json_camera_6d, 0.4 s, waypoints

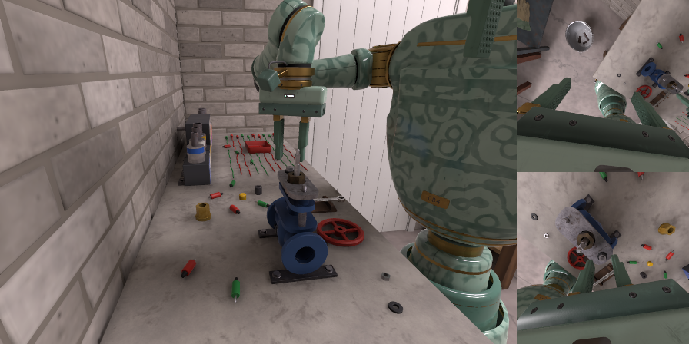R 60 -35 508, 0 94 34, -94 -12 32, 32. L 198 -81 155, 0 94 35, -48 -31 82, 110. Base. Camera 334, 0 -94 -35
{"right": {"position": [0.060, -0.035, 0.508], "rotation": [-0.348, 0.322, -0.881, -0.938, -0.124, 0.325], "gripper": 0.032}, "left": {"position": [0.198, -0.081, 0.155], "rotation": [-0.875, 0.172, -0.453, -0.484, -0.306, 0.820], "gripper": 0.110}, "base": [0.000, 0.000, 0.000]}

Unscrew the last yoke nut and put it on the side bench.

{"right": {"position": [0.061, -0.031, 0.510], "rotation": [-0.344, 0.324, -0.881, -0.939, -0.124, 0.321], "gripper": 0.032}, "left": {"position": [0.198, -0.081, 0.155], "rotation": [-0.875, 0.171, -0.453, -0.484, -0.306, 0.820], "gripper": 0.110}, "base": [0.000, 0.000, 0.000]}
